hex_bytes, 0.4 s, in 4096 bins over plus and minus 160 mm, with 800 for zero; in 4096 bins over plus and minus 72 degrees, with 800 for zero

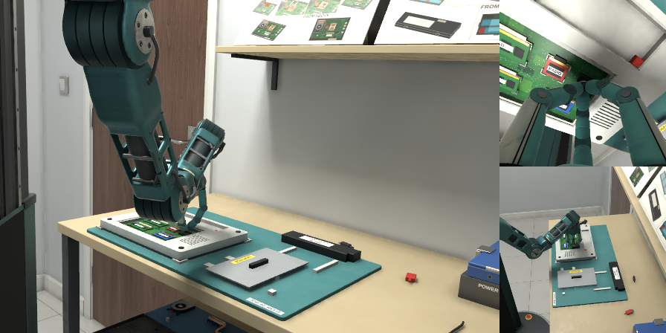R -144 364 1191, 0 100 0, 75 0 -66, 4, tips 0 -8 152, 11 7 153, -8 5 153. Base. Camera 416, 1 17 98, 100 -5 0

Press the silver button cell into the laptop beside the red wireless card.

7F7801849800800800FFF800800800800800800800800800800800800
